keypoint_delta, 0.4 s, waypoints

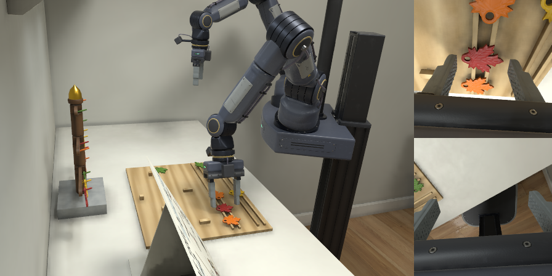R -16 305 1449, 0 100 0, 12 0 99, 110. L 88 553 938, 11 94 -32, 95 0 31, 63. Base. Camera 591, 2 36 93, 100 -6 0

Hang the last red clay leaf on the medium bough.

R500500500500500500500500500 L501509497500500500500500500 B500500500
